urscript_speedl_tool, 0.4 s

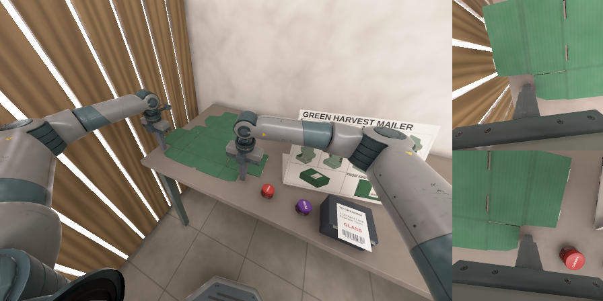R 71 518 404, 3 100 -1, 90 -3 -44, 0. L -325 518 597, -3 100 2, 90 3 -44, 0. Base. Head 13 42. Camera 530, 0 67 74, 100 0 0

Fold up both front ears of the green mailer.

speedl(in_tool([-0.002, -0.025, -0.014, 0.00, 0.00, 0.00]), a=5) # right
rq_move(254) # right
speedl(in_tool([0.000, 0.026, -0.015, 0.00, 0.00, 0.00]), a=5) # left
rq_move(255) # left
set_base([0.000, 0.000, 0.000])
set_head([0.00, 0.00])
